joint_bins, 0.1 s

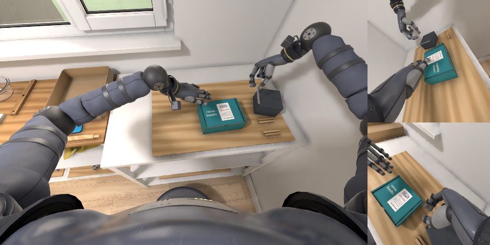R joints 63 52 -54 74 91 -83 -6, 567 -317 193, -42 14 -90, 81 49 -31, 16, tips 15 31 125, 24 62 126, 6 63 125, -10 40 66, -21 39 59. L joints 58 28 -69 106 59 -65 7, 481 -22 150, 1 -1 -100, -44 90 -1, 30, tips 56 -104 75, 27 -144 97, 4 -153 102, -17 -142 101, -40 -122 86. Torso joints 782. Base. Camera 117 1 638, 51 -1 -86, -1 -100 0

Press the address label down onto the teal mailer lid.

128 128 128 128 128 128 128 43 128 128 128 128 128 128 128 128 128 128 128 128 128 128 128 128 129 129 129 129 128 128 78 128 128 128 128 128 128 128 128 128 128 128 128 128 128 128 128 128 128 128
